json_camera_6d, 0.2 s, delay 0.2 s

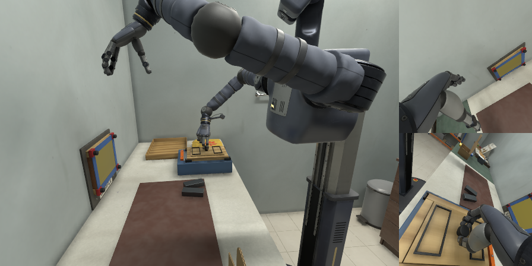R 41 83 1239, 2 96 28, -20 28 -94, 22, tips 15 26 124, 24 63 125, 6 63 125, -10 42 56, -22 42 51. L -219 -194 641, 3 96 28, 100 -5 7, 96, tips 15 12 123, 21 -106 124, 4 -106 125, -13 -107 122, -28 -104 102. Camera 556, -3 -96 -28
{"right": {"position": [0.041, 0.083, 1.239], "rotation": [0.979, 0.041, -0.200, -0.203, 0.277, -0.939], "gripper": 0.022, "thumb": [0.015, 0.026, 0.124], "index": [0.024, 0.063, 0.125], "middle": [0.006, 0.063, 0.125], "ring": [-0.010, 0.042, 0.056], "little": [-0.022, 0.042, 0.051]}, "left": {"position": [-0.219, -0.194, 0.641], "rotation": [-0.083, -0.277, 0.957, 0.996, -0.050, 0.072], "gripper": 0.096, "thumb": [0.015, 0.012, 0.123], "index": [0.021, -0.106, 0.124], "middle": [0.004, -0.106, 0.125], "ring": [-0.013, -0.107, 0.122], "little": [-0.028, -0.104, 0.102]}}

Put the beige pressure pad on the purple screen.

{"right": {"position": [0.042, 0.085, 1.239], "rotation": [0.979, 0.041, -0.198, -0.202, 0.278, -0.939], "gripper": 0.007, "thumb": [0.016, 0.038, 0.121], "index": [0.023, 0.056, 0.124], "middle": [0.006, 0.058, 0.124], "ring": [-0.010, 0.043, 0.056], "little": [-0.021, 0.042, 0.051]}, "left": {"position": [-0.219, -0.194, 0.640], "rotation": [-0.083, -0.277, 0.957, 0.996, -0.050, 0.072], "gripper": 0.096, "thumb": [0.015, 0.012, 0.123], "index": [0.021, -0.106, 0.124], "middle": [0.004, -0.106, 0.125], "ring": [-0.013, -0.107, 0.122], "little": [-0.028, -0.104, 0.102]}}
